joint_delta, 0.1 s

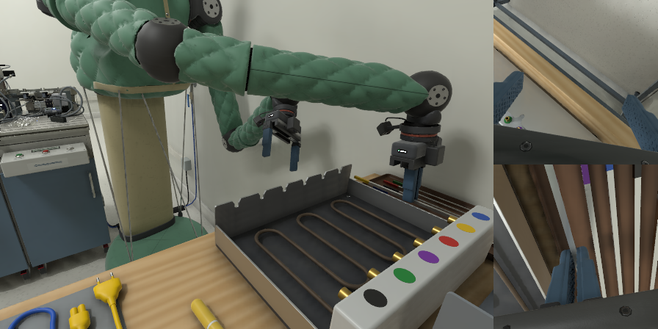R joints 75 -1 -83 46 -112 80 -124, 995 135 47, 12 -2 -99, 14 99 0, 5. L joints 10 9 -15 120 33 -88 28, 695 61 55, 42 -53 -74, 12 84 -53, 110. Torso joints 715. Camera 1136 -480 326, -67 63 -38, 68 73 2

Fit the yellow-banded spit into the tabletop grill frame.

R512529513579500540541495
